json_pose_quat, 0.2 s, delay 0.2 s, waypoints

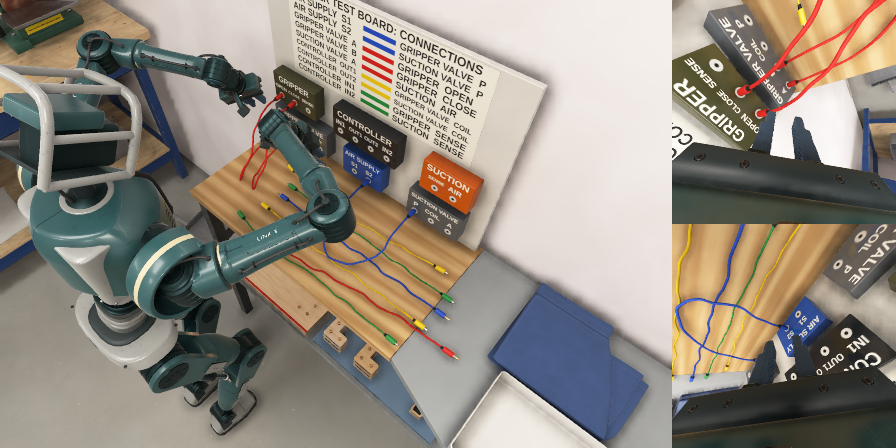R 538 -136 214, 53 -17 -83, 65 71 27, 24. L 578 146 240, 57 9 -82, -60 72 -34, 24. Base. Camera -83 -746 1105, 44 40 -81, 66 -75 -1
{"right": {"position": [0.538, -0.136, 0.214], "rotation": [0.286, 0.377, 0.880, 0.029], "gripper": 0.024}, "left": {"position": [0.578, 0.146, 0.240], "rotation": [0.295, -0.368, 0.879, -0.072], "gripper": 0.024}, "base": [0.000, 0.000, 0.000]}

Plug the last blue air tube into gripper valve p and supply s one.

{"right": {"rotation": [0.286, 0.377, 0.881, 0.029]}, "left": {"position": [0.577, 0.145, 0.240], "rotation": [0.295, -0.366, 0.880, -0.072]}, "base": [0.000, -0.061, 0.001]}
